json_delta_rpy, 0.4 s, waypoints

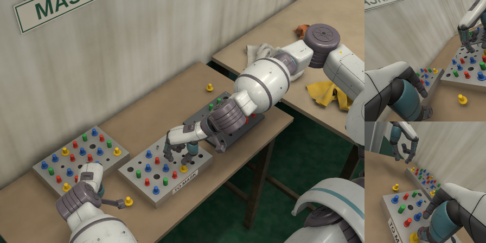R 624 285 914, 10 9 -99, 75 65 13, 11, tips 22 36 154, 23 80 155, 9 54 93. L 649 567 944, 20 -12 -97, -84 49 -23, 11, tips 21 -36 153, 23 -80 155, 9 -54 93. Base. Camera -91 840 2031, 54 -43 -72, -61 -79 1

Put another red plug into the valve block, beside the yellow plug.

{"right": {"position": {"x": 15.2, "y": -141.6, "z": 8.9}, "rotation": {"roll": -1.1, "pitch": 1.2, "yaw": 0.0}, "thumb": {"thumb_x": -0.2, "thumb_y": -0.4, "thumb_z": -0.1}, "index": {"index_x": -0.1, "index_y": 0.2, "index_z": 0.0}, "middle": {"middle_x": 0.0, "middle_y": 0.4, "middle_z": -0.2}}, "left": {"position": {"x": 0.2, "y": 0.0, "z": -0.9}, "thumb": {"thumb_x": 0.2, "thumb_y": 0.1, "thumb_z": -0.1}, "index": {"index_x": -0.2, "index_y": -0.5, "index_z": -0.1}, "middle": {"middle_x": -0.5, "middle_y": 0.4, "middle_z": 0.1}}}
